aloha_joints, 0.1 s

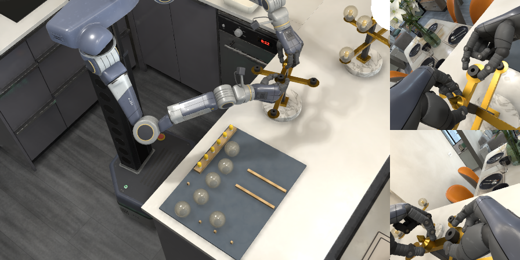R joints 18 51 -59 75 60 -25 64, 636 95 255, 8 97 -25, 100 -8 0, 17, tips 15 24 124, 15 69 126, 6 44 75, -10 40 66, -21 40 59. L joints 38 83 -67 75 73 -73 5, 624 171 261, 0 0 -100, -88 47 0, 17, tips 21 -31 123, 24 -64 125, 5 -63 124, -10 -40 62, -21 -40 56. Torso joints 704. Base. Camera 1045 -1074 1614, -34 49 -80, 87 48 -8
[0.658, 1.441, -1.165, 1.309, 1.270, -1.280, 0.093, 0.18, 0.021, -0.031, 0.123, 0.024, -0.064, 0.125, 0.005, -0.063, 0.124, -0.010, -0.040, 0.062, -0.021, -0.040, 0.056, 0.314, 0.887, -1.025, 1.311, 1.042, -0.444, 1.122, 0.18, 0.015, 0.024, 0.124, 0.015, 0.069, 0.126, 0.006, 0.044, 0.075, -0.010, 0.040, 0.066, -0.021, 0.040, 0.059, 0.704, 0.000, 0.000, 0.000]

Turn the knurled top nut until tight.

[0.645, 1.423, -1.114, 1.227, 1.399, -1.302, -0.218, 0.01, 0.017, -0.060, 0.110, 0.021, -0.045, 0.118, 0.006, -0.051, 0.118, -0.010, -0.040, 0.059, -0.021, -0.040, 0.054, 0.312, 0.892, -1.025, 1.302, 1.057, -0.440, 1.110, 0.18, 0.015, 0.024, 0.124, 0.015, 0.070, 0.126, 0.006, 0.044, 0.075, -0.010, 0.040, 0.066, -0.021, 0.040, 0.059, 0.704, 0.000, 0.000, 0.000]
